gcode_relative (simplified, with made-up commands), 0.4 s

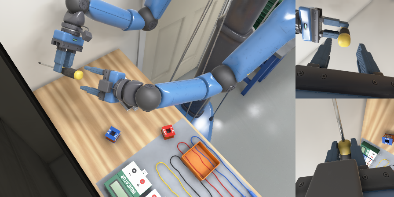R 657 -250 285, 66 34 -66, -70 -2 -71, 27. L 626 -141 313, 30 -92 -26, 65 39 -65, 54. Base. Camera 835 269 911, -43 -32 -85, -71 70 9

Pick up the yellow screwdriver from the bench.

T1 G91 G1 X-0.5 Y-0.2 Z1.7 A0.0 B0.0 C0.0 S0.4
T2 G91 G1 X-0.8 Y-1.1 Z2.4
